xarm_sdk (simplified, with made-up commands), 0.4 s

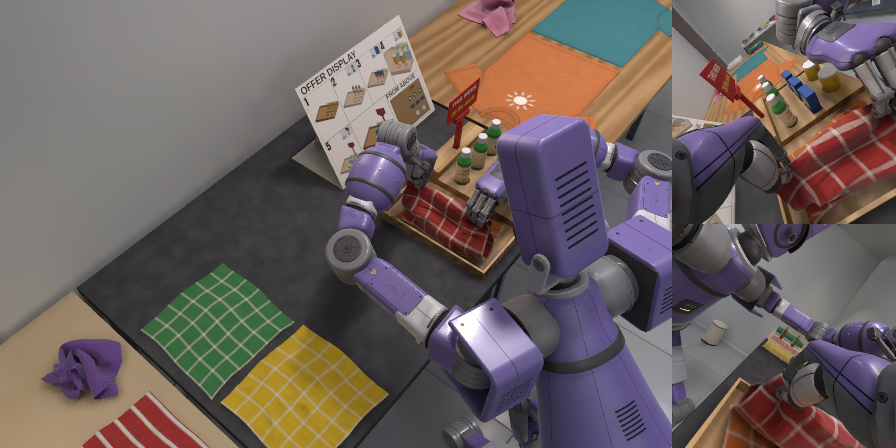R 417 -82 99, -16 44 -88, -30 83 47, 0, tips 17 50 122, 21 65 124, 4 55 126, -13 56 122. L 583 -14 108, -4 10 -99, -34 93 10, 0, tips 16 -43 122, 20 -57 125, 4 -55 124, -12 -52 122. Base. Camera -282 653 1256, 57 -29 -77, -48 -88 -3
right.set_servo_cartesian([416.8, -82.4, 98.6, 151.9, -0.1, -160.2])
right.set_gripper_position(0)
right.move_thumb(17.1, 49.7, 122.5)
right.move_index(21.0, 64.9, 123.9)
right.move_middle(3.8, 54.9, 125.9)
right.move_ring(-12.8, 56.1, 121.5)
left.set_servo_cartesian([582.5, -14.5, 107.7, 174.1, 0.0, -160.0])
left.set_gripper_position(0)
left.move_thumb(15.6, -43.1, 122.2)
left.move_index(20.1, -56.9, 125.3)
left.move_middle(3.7, -55.1, 124.2)
left.move_ring(-12.5, -51.7, 122.0)
base.move(0.0, 0.0, 0.0)

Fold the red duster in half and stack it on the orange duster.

right.set_servo_cartesian([423.5, -99.0, 87.9, 152.0, -0.2, -160.2])
right.move_thumb(17.3, 66.5, 114.0)
right.move_index(20.6, 58.0, 121.9)
right.move_middle(4.6, 46.2, 121.7)
right.move_ring(-12.8, 56.2, 121.5)
left.set_servo_cartesian([590.0, -32.9, 95.4, 174.3, 0.2, -160.0])
left.move_thumb(17.5, -59.1, 115.1)
left.move_index(19.7, -43.7, 120.1)
left.move_middle(4.3, -51.2, 122.2)
left.move_ring(-12.5, -52.5, 122.0)
